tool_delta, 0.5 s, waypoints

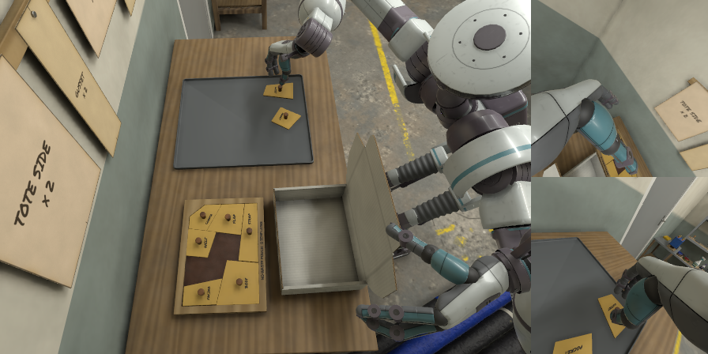R 35 860 906, -9 99 -4, -51 -1 86, 35, tips 21 30 153, 34 85 155, 9 86 155. L 184 549 133, -83 33 46, 43 -15 89, 119, tips 21 14 152, 30 -130 154, 6 -130 154. Base. Camera 1834, -1 87 49, 100 1 0

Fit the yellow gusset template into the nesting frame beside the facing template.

R470519552501487501500t500500500i500500500m500500500 L500500500500500500500t500500500 B500500500
